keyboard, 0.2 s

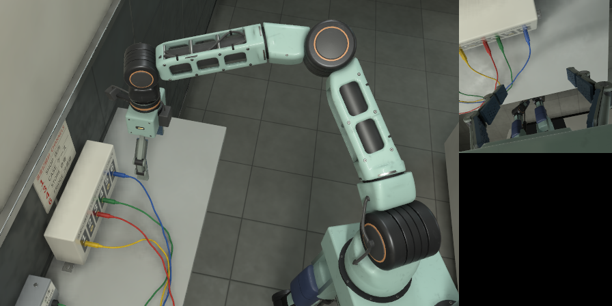R -128 952 688, 0 100 0, 18 0 98, 123. Base. Camera 1123, 5 81 59, 100 -6 0

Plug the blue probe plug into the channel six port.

> d3 r3 z15
